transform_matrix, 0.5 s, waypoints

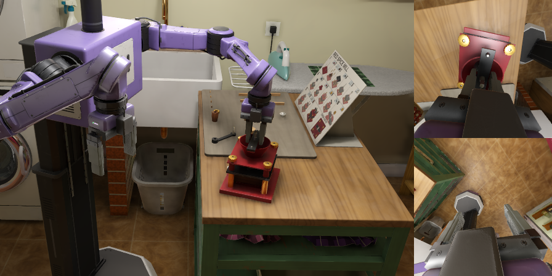R 351 -414 309, 0 0 -100, -21 -98 0, 94. L 564 64 169, 0 0 -100, -100 -7 0, 31. Base. Camera 823 -1181 851, -28 83 -48, 94 34 4
right matrix: 0.979 -0.206 0.002 0.351 -0.206 -0.979 0.000 -0.414 0.002 0.000 -1.000 0.309; gripper: 0.094
left matrix: 0.069 -0.998 0.000 0.564 -0.998 -0.069 0.000 0.064 0.000 0.000 -1.000 0.169; gripper: 0.031
base: 0.000 0.000 0.000

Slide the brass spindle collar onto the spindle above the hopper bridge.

right matrix: 0.979 -0.206 0.002 0.351 -0.206 -0.979 0.000 -0.413 0.002 0.000 -1.000 0.309
left matrix: 0.069 -0.998 0.000 0.563 -0.998 -0.069 0.000 0.065 0.000 0.000 -1.000 0.187; gripper: 0.040
